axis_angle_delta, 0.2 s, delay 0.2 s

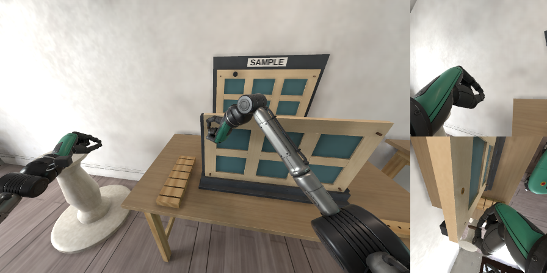R 617 98 1104, 50 85 -16, -2 -17 -98, 0, tips 18 36 106, 19 53 108, 7 44 68, -10 42 60, -22 40 54. L 506 508 1064, 84 -9 -53, -51 -45 -73, 0, tips 15 -39 124, 17 -51 125, 7 -44 68, -10 -41 61, -21 -40 55. Base. Head 10 24. Camera 138 16 1343, 85 16 -50, 17 -98 -2

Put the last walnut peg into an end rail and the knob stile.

right position: 0.5 -0.2 -0.2; rotation: 0.25 0.88 -0.41 1.2; thumb: 0.0 0.2 -0.1; index: 0.0 -0.2 -0.1; middle: 0.0 0.0 0.0; ring: 0.0 0.0 0.0; little: 0.0 0.0 0.0
left position: 0.0 0.0 0.0; thumb: 0.0 -0.3 -0.1; index: 0.1 0.2 -0.1; middle: 0.0 0.0 0.0; ring: 0.0 0.0 0.0; little: 0.0 0.0 0.0
head: -0.1 0.1
